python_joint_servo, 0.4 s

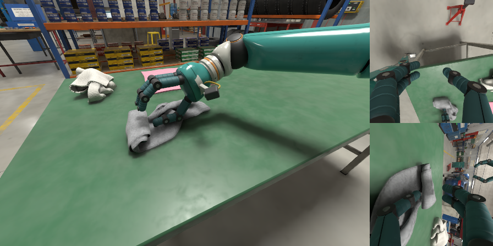R joints 59 39 -55 74 127 -64 -85, 464 2 876, -24 87 -43, -12 42 90, 42, tips 0 -30 145, 12 29 146, -12 29 146. L joints 111 94 -103 120 -76 76 42, 379 341 1001, 0 0 -100, 100 -3 0, 45, tips 0 32 145, 12 -30 146, -12 -31 146. Torso joints 478. Base. Head -11 37. Camera 193 -17 1045, 78 -16 -60, -20 -98 0
right.servo_j([1.034, 0.680, -0.956, 1.286, 2.225, -1.109, -1.487])
right.gripper.move(0.042)
right.move_thumb(0.000, -0.030, 0.145)
right.move_index(0.012, 0.029, 0.146)
right.move_middle(-0.012, 0.029, 0.146)
left.servo_j([1.945, 1.644, -1.794, 2.088, -1.323, 1.329, 0.731])
left.gripper.move(0.045)
left.move_thumb(0.000, 0.032, 0.145)
left.move_index(0.012, -0.030, 0.146)
left.move_middle(-0.012, -0.031, 0.146)
torso.move(0.478)
base.move(0.000, 0.000, 0.000)
head.move(-0.201, 0.648)

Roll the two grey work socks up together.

right.servo_j([1.080, 0.749, -0.983, 1.336, 2.165, -1.121, -1.410])
right.gripper.move(0.043)
right.move_middle(-0.012, 0.030, 0.146)
head.move(-0.202, 0.646)
